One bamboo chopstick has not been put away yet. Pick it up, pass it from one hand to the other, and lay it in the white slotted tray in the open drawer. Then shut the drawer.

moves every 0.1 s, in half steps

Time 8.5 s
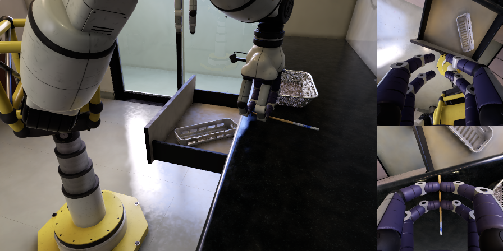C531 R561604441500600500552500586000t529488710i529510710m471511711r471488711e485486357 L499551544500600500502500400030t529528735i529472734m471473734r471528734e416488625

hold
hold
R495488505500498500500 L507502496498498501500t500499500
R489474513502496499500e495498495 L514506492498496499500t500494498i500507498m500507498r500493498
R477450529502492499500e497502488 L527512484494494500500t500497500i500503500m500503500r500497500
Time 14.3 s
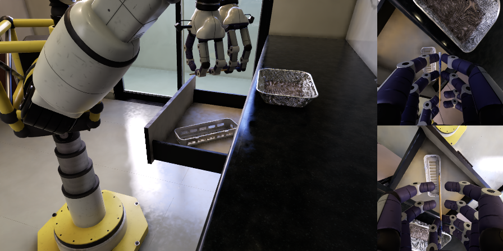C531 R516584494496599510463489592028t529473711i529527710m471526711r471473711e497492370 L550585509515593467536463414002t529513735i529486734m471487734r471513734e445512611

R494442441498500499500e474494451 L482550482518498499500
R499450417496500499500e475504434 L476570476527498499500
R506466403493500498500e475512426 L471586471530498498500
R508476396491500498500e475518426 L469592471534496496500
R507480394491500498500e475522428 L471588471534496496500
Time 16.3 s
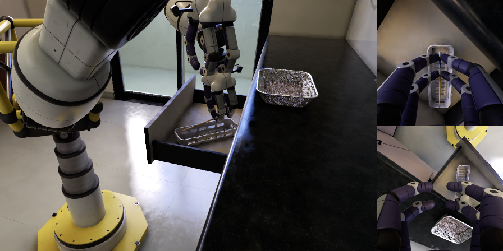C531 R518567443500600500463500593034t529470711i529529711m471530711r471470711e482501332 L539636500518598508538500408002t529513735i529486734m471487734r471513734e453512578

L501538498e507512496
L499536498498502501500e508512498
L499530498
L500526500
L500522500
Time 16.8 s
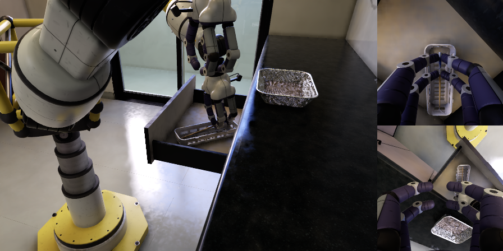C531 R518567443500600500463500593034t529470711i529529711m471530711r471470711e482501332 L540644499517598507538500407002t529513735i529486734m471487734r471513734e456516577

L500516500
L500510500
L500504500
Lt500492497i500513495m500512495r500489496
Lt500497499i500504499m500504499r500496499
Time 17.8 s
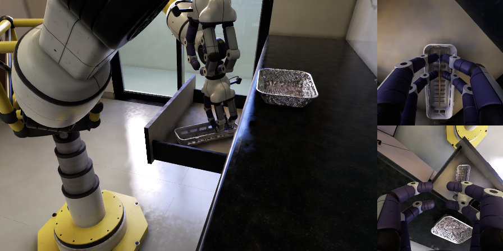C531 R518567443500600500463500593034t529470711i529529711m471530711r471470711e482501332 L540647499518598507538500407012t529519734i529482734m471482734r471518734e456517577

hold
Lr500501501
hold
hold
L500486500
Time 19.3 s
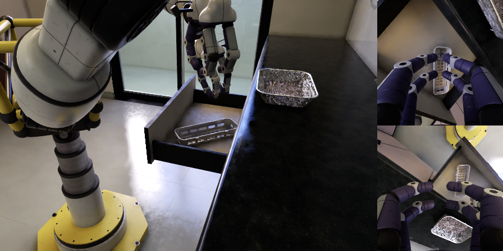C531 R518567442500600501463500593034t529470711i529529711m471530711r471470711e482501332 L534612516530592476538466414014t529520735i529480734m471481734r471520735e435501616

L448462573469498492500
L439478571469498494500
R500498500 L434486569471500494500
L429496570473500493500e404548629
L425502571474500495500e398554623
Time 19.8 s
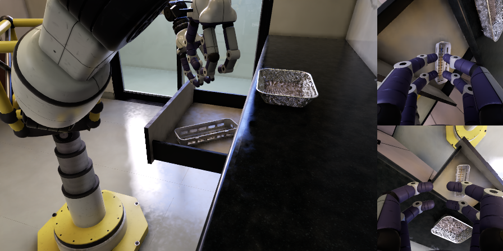C531 R518567442500600501463499593034t529470711i529529711m471530711r471470711e482502331 L517607533539580455534442426014t529520735i529480734m471481734r471520735e411508653

L422504570474500497500e396566617
L426504569476498496500e396578609
L429506566478500496500e396586600
L431508563478500496500
L432508561478500496500
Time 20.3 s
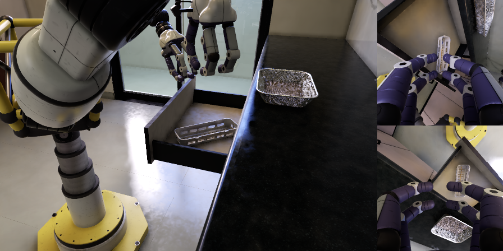C531 R519567442500600501463499593034t529470711i529529711m471530711r471470711e482501331 L499606550545566440531425441014t529520735i529480734m471481734r471520735e381526680

L432510559478500496500
L437516557476500494500
L441524554473500493500
L444542551476500494500
L447562548482500497500
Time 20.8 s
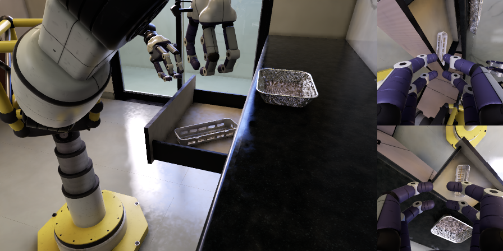C531 R518566443500600501463500593034t529470711i529529711m471530711r471470711e482502331 L483612563550549429526413458014t529520735i529480734m471481734r471520735e351556695

L462584536487502498500e431580513
L479602521491502498500e469556507
L494614508494500500500
L502614501494500502500
L506598500
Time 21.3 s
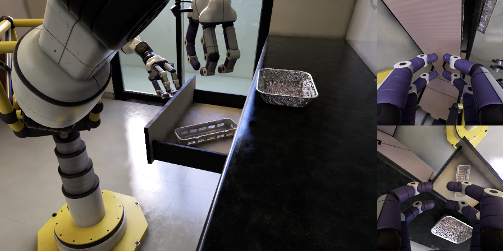C531 R519567442500600500463500593034t529470711i529529711m471530711r471470711e482501332 L479635567550542425523409465014t529520735i529480734m471481734r471520735e343574697

L510580499
L510558497
L508534498
L504518499
L502508499
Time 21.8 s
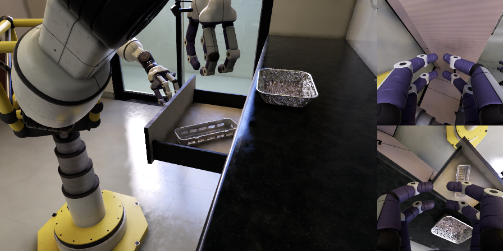C531 R518566442500600500463500593034t529470711i529529711m471530711r471470711e482501332 L481649566550542424524409465014t529520735i529480734m471481734r471520735e348580697

hold
hold
L502500499
L510500497
L519500495
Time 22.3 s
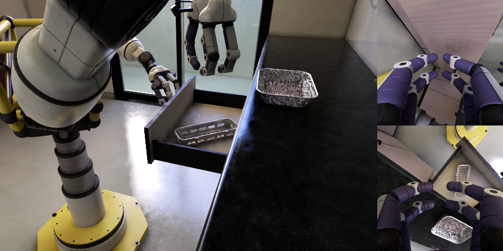C531 R518566442500600500463500593034t529470711i529529711m471530711r471470711e482501332 L483649566550543425524410465014t529520735i529480734m471481734r471520735e349580697

L527500492
L531500491
L537500490
L548500484e557492494
L559500481e570490490
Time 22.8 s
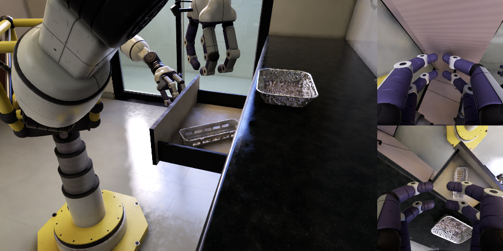C531 R518566442500600500463501593034t529470711i529529711m471530711r471470711e482501332 L492649563550543425524410465012t529518734i529480734m471481734r471520735e359579696

L567500479t501503501e576490489
L578500476e587492484
L586502473e590494481
L592500472t501504502e593496476
L590500472e590496472
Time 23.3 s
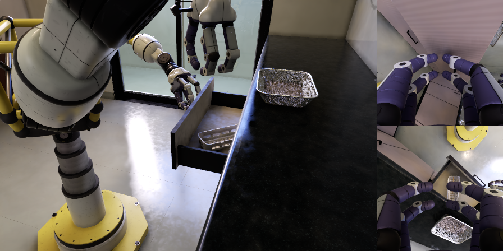C531 R518566442500600499463501593034t529470711i529529711m471530711r471470711e482501332 L513649556549543424524410464013t529519734i529480734m471481734r471520735e381579692

L589500470e584496472
L589500470e582498468
L587500471e581500464
L587500471t500505502e577502464
L587500471e573504463
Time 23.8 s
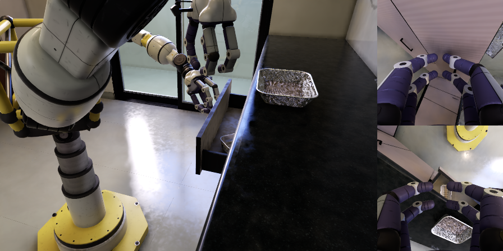C531 R519566442500600499463501593034t529470711i529529711m471530711r471470711e482501332 L535649549549543424524410464013t530519734i529480734m471481734r471520735e402581683

L585500471e568508462
L584500472e566506460
L578500474e563504459
L568500476e552504464
L559500481e543504469
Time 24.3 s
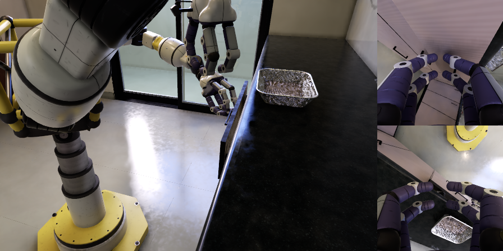C531 R518567442500600500463501593034t529470711i529529711m471530711r471470711e482501332 L555649542549543424524410464014t529520735i529480734m471481734r471520735e419584673

L549500484e534502474
L544500485e527502478
L534500488e524502481
L529500492e518502484
L523500493499498498500t501502500e515502487
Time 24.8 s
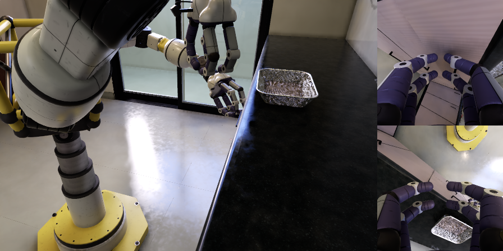C531 R519567442500600500463500593034t529470711i529529711m471530711r471470711e482501332 L565649539550543424524410464017t530523736i529480734m471481734r471520735e427586666

L517500495t500498499e510500491
L513504496t500497499e512500490
L513500496e507502494
L511500495e507502494
L508500498e507500494
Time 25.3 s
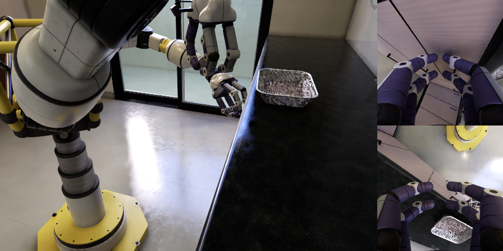C531 R518566443500600500463500593034t529470711i529529711m471530711r471470711e482501332 L568649538550542425524409465013t529519734i529480734m471481734r471520735e430587664

Lt500501500e503498497
L506502500
hold
Lt501502501
L502500501t501509501i500494500m500493500r500507500
L496496507t502522501i500482500m500481500r500518500
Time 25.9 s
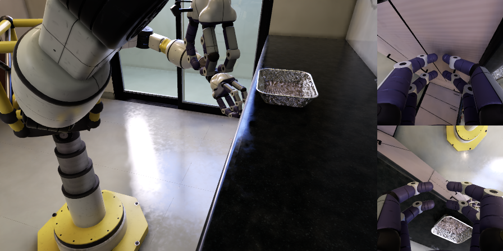C531 R518566442500600500463500593034t529470711i529529711m471530711r471470711e482501332 L568649538550542425523409465012t529518734i529480734m471481734r471520735e430587664

L486488516t501530501i500473500m500472500r500527500
L468472534t501533500m500478500
L453462547t500529499
L444460558t500507500m500496500
L440458559t500493501
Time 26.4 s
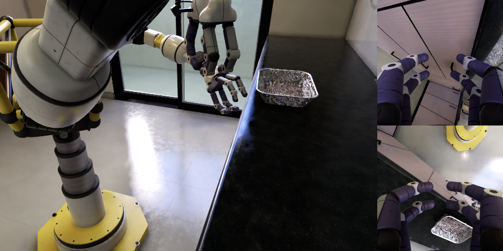C531 R518567442500600500463500593034t529470711i529529711m471530711r471470711e482501332 L559643547551542425524409465082t530560733i529453735m471453734r471547735e420581672

L443462556t500488501
L451466547
L465478531
L478486519
L490492509
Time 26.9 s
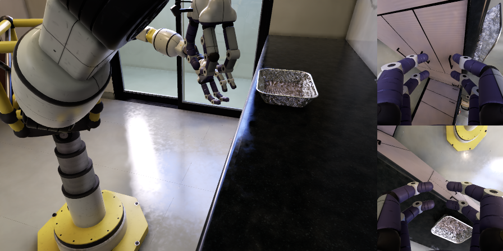C531 R518567442500600500463500593034t529470711i529529711m471530711r471470711e482501332 L549635557551542425524409465070t530548734i529453735m471453734r471548735e407577681

hold
hold
hold
hold
hold
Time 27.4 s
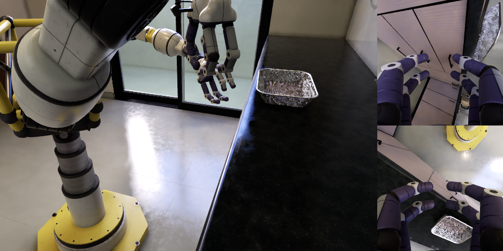C531 R518567442500600500463500593034t529470711i529529711m471530711r471470711e482501332 L548635558550542425524409465070t530548734i529453735m471453734r471548735e406578681

hold
hold
hold
hold
hold
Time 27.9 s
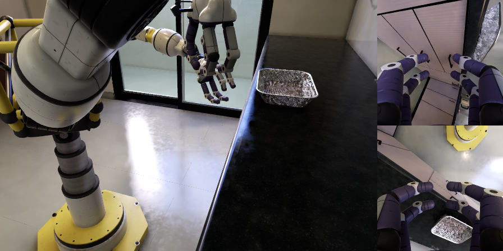C531 R518567442500600500463500593034t529470711i529529711m471530711r471470711e482501332 L548635558550542425524409465070t530548734i529453735m471453734r471548735e406578681

done
